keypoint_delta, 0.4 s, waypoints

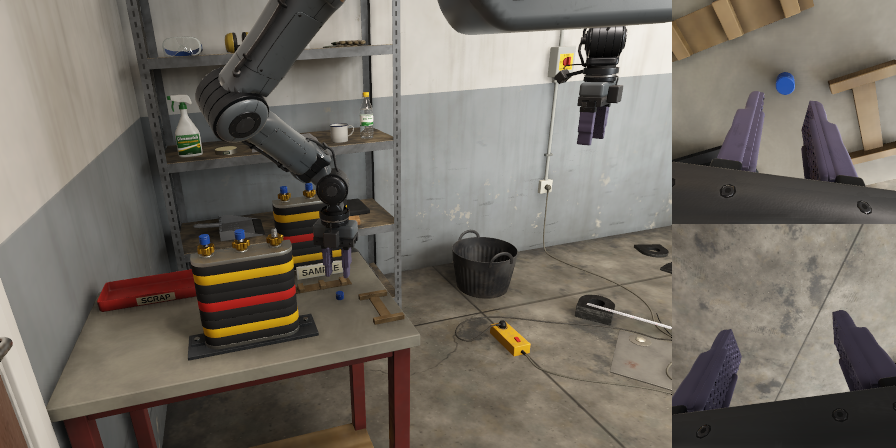R 580 225 1074, 0 100 0, 71 0 71, 76. L -23 497 990, 0 100 0, 96 0 -27, 33. Base. Camera 573, -2 36 93, 100 5 0

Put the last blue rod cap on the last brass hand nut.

R500500500 L499559483505498541502498527
